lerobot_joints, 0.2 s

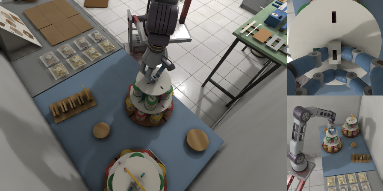R joints 18 18 107 0 55 42, 761 -159 1037, 0 0 -100, 50 -87 0, 12, tips 18 -14 146, 18 14 146, -18 5 143, -18 -6 143. Torso joints 399. Base. Camera 1131 -293 1543, -47 14 -87, 18 98 7
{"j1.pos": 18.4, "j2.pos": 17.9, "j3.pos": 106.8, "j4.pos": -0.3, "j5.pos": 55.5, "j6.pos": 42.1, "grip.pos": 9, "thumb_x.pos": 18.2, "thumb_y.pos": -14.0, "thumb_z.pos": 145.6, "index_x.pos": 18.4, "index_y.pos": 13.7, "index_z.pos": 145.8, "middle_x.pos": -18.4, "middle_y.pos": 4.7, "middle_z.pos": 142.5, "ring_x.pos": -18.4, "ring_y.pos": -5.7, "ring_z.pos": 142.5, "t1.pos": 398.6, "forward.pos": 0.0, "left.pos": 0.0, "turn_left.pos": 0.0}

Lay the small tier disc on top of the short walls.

{"j1.pos": 18.3, "j2.pos": 18.2, "j3.pos": 107.3, "j4.pos": 0.0, "j5.pos": 54.7, "j6.pos": 41.9, "grip.pos": 0, "thumb_x.pos": 18.2, "thumb_y.pos": 5.3, "thumb_z.pos": 136.1, "index_x.pos": 18.4, "index_y.pos": -14.1, "index_z.pos": 130.9, "middle_x.pos": -18.4, "middle_y.pos": -13.6, "middle_z.pos": 132.5, "ring_x.pos": -18.4, "ring_y.pos": 12.8, "ring_z.pos": 132.5, "t1.pos": 398.6, "forward.pos": 0.1, "left.pos": 0.0, "turn_left.pos": 0.0}
